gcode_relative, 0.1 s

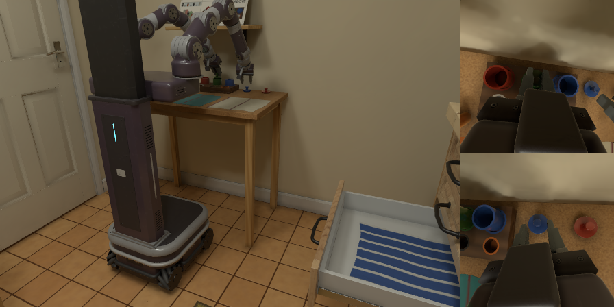R 657 -200 847, 62 17 -76, 25 -97 -1, 40. L 682 3 881, 65 0 -76, -1 -100 0, 19. Base. Camera -1068 -939 1167, 83 41 -38, 44 -90 -2

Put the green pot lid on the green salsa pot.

T2 G91 G1 X-0.2 Y0.1 Z-1.2 A0.0 B0.0 C0.0 S15.1
